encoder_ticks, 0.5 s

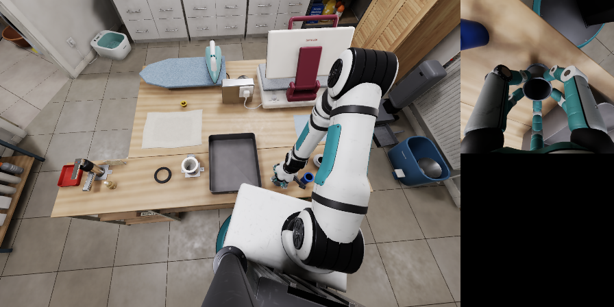R joints -6 55 132 0 -8 -84, 356 32 62, 0 0 -100, 0 100 0, 47, tips 0 -31 146, 30 -10 146, 19 26 146, -19 26 146, -30 -10 146. Torso joints 885. Base. Head 17 65. Camera 1 205 1008, 40 12 -91, 29 -96 0
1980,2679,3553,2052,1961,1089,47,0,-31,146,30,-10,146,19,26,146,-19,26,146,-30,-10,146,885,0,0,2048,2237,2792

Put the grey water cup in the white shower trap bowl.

1954,2484,3647,2050,2062,1115,33,0,-19,141,13,-4,139,8,11,139,-8,11,138,-13,-4,139,885,0,0,2048,2237,2792
